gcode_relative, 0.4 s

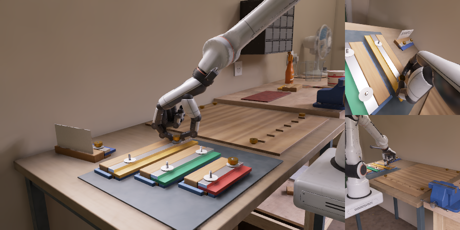R 525 247 34, -1 0 -100, 87 49 -1, 8, tips 24 45 155, 26 85 157, 9 63 98, -14 59 88, -30 57 79. Camera -38 858 317, 67 -71 -24, -73 -68 -4

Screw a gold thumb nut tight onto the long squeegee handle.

G91 G1 X-0.4 Y0.6 Z0.0 A0.0 B0.0 C0.0 S13.9
M100 (thumb) -7.8 -3.9 0.8
M100 (index) 8.1 3.2 0.8
